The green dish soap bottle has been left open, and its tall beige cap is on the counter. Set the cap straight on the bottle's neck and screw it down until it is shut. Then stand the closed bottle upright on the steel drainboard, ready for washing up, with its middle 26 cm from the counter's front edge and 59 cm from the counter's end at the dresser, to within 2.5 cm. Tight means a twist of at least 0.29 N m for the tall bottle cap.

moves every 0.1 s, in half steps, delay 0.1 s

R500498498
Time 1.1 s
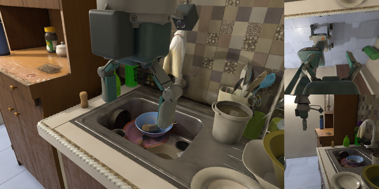C525 R502530296501600500578499438070

B503503500
B511510501
R496496502 B523520503
B533529505
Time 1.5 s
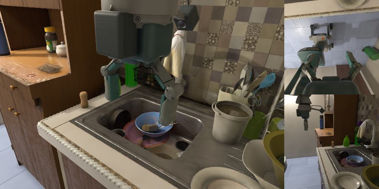C525 R502530301500600500579500438070

B540536505
B544540505
B546540506
B543537506
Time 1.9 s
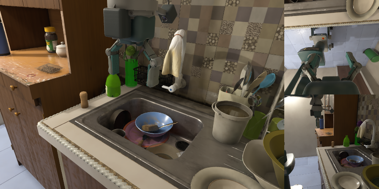C525 R499530329501600500580499440070

B537532505
B529525504
B520516503
B509507501
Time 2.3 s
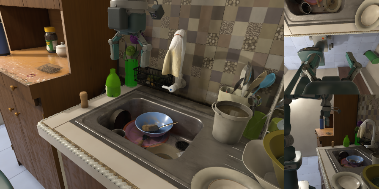C525 R497529348501600500580499441070

hold
hold
hold
hold
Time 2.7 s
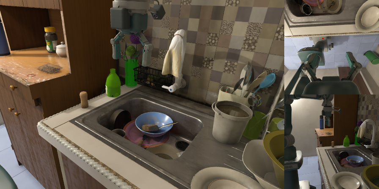C525 R498530347501600500580500440070

hold
R489504513500492500500 B500500500
R480512527500484502500
R472520540500478502500
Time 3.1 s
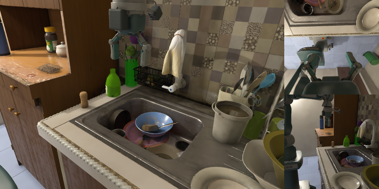C525 R496531351500600500584500445070

R467524552500472500500
R458530565500468500500
R450534573502468500500
R448538575502468500500
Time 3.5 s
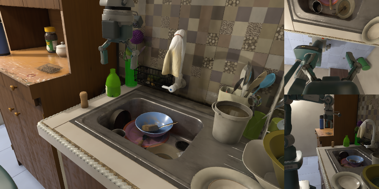C525 R487538364500600500594500465070

R447538577500468500500
R449538577500468500500
R449538577502468500500
R449538577502468502500
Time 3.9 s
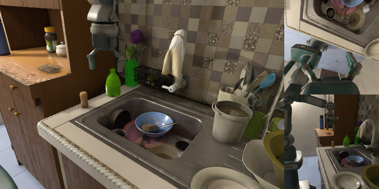C525 R476547381501600499599499489070

R449536577502470502500
R449538577502470500500
R448538575500468500500
R448538575500468500500
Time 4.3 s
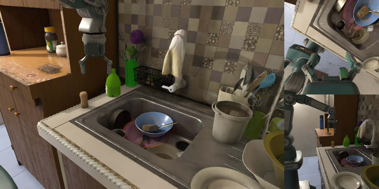C525 R465556398500600499599500512070

R451538577502468500500
R451538577502468502500
R451538577502468502500
R450542575502468500500
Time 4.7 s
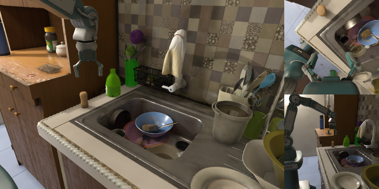C525 R454565415500600499594500535070

R452546571502468500500
R458548563500470502500
R465550554500470502500
R474548540502474500500
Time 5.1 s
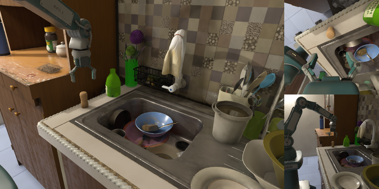C525 R444576429500600499583501556070

R482544525502480500500
R489532515
R494524506
R498510500502500500500
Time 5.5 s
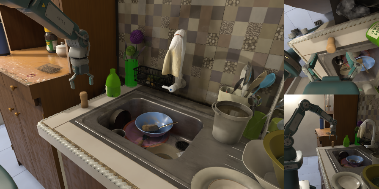C525 R441584434500600499577500563070

hold
hold
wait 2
R502496496
R502494496
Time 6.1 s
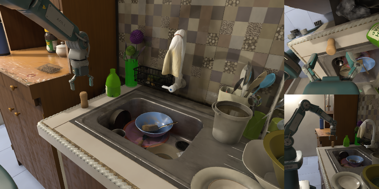C525 R441584434500600500577500563070

R502494496
hold
hold
R502508494
R503520490500500500484
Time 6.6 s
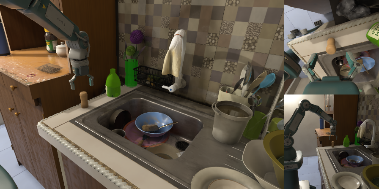C525 R442584434500600500577500563070

R503532490
R504536492
R502534494
R502528496
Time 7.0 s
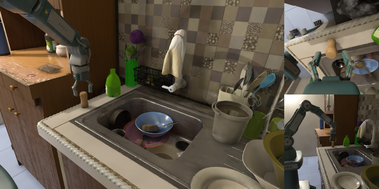C525 R442592432500600500577500563054

R500518498
R500510498
R500504496
hold
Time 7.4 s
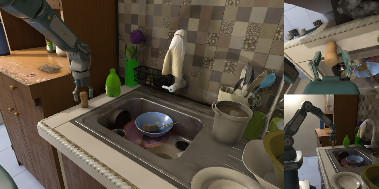C525 R442596432500600500577500563054

hold
R502496498500500500460
R500496498500500500460
R500496498500500500460
hold
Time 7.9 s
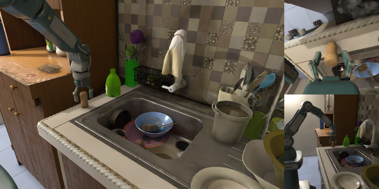C525 R442596432500600500577500563054

hold
R500498498500500500460
R500498498500500500467
hold
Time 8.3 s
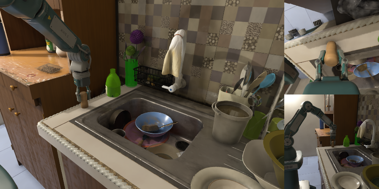C525 R442596432500600499577500563030

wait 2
R502484498
R502466500502498500500
R504446502504492500500
R506436504506484500500
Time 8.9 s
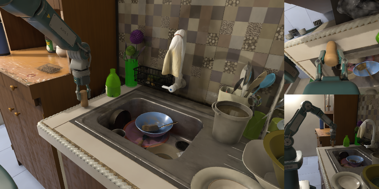C525 R442591432500600500576500564030

R511430509508476500500
R515428513510470499500
R519428515510466499500
R519430517508466500500
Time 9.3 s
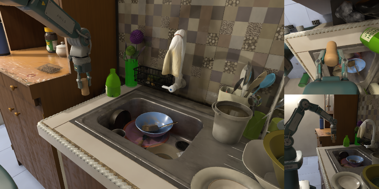C525 R445577435500600506563495578030

R521432521508466498500
R523434523508466496500
R530440528508466496500
R536450534510466495500
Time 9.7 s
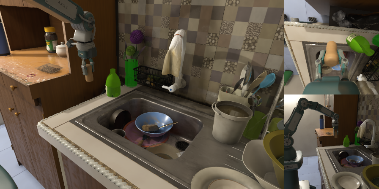C525 R450563440500599512541489591030

R545464541510468495500
R547476545510468495500
R551490549508466496500
R549498549510468493500
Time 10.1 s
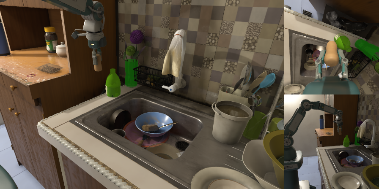C525 R459556450499598518517482597030

R543502541510474493500
R534500532510480495500
R523498521506488498500
R515498511
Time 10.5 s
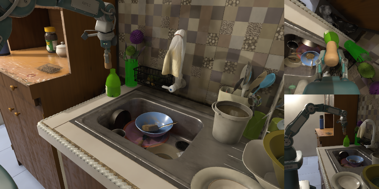C525 R467557459499597524498476597030

R506498504
hold
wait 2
R502496498
hold
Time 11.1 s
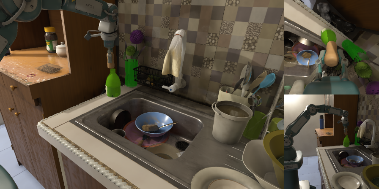C525 R469557460499597524497476597030

hold
hold
R506506498
R512514497
R510516499
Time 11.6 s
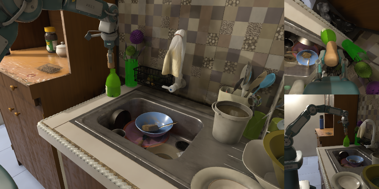C525 R470558460499597524497476597030

R504510502
R500506502
R498500504
R498498506
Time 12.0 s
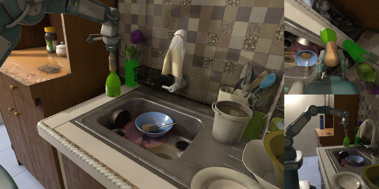C525 R470561461499597524497476597030

R500498506498500500500
R500498506490500501500
R500500506480500499500
R500500504476500499500
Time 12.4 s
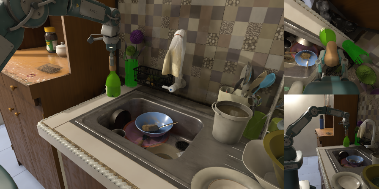C525 R470561463499598519497481598030

R500502502478500499500
R500506502482500499500
R500510502484500499500
R500514498490500501500
